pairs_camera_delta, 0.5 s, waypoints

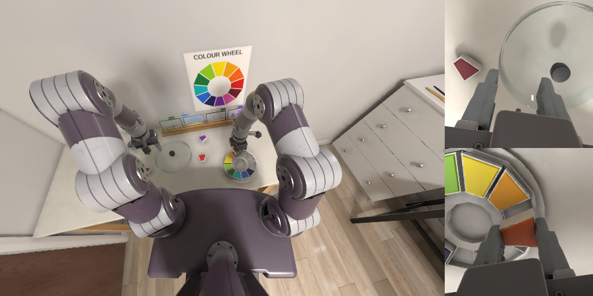R 82 10 800, 1 50 87, -27 -83 48, 38. L -337 8 731, 0 49 87, 95 -28 16, 46. Base. Head 0 60. Camera 1560, 0 -50 -87

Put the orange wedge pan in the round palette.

R: position x=+0 y=+8 z=+12 rotation rx=+0.4 ry=-0.6 rz=-0.2 grip=-6 | L: position x=+0 y=+0 z=+0
